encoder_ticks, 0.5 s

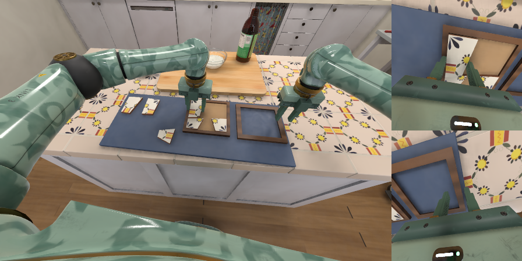R joints 82 40 -78 85 116 -113 77, 541 -241 958, 0 0 -100, 6 -100 0, 36. L joints 88 19 -89 76 115 -104 89, 544 90 944, 0 -1 -100, -1 -100 1, 48. Torso joints 341. Base. Head 11 54. Camera 137 13 1367, 57 11 -81, 18 -98 0
2983,2502,1166,3016,3362,768,2924,36,3049,2267,1037,2916,3356,866,3064,48,341,0,0,2048,2169,2668

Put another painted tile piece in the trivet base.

2983,2502,1166,3016,3362,768,2924,36,3039,2267,1037,2912,3344,875,3056,33,341,0,0,2048,2167,2667
